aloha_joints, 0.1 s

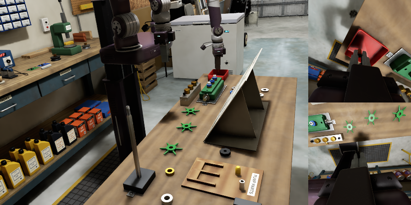R joints 16 -8 25 132 0 31 -20, 279 -249 1078, 0 0 -100, 8 -100 0, 5. L joints 22 33 43 96 0 8 0, 355 309 868, -1 0 -100, 39 -92 0, 13. Torso joints 794. Base. Camera 777 -1276 1385, -45 80 -40, 89 45 -11
[0.389, 0.571, 0.753, 1.680, 0.002, 0.146, 0.005, 0.14, 0.272, -0.137, 0.432, 2.306, 0.004, 0.544, -0.352, 0.06, 0.794, 0.000, 0.000, 0.000]

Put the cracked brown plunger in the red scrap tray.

[0.389, 0.637, 0.768, 1.634, 0.006, 0.106, 0.000, 0.00, 0.271, -0.137, 0.432, 2.306, 0.003, 0.544, -0.350, 0.00, 0.794, 0.000, 0.000, 0.000]
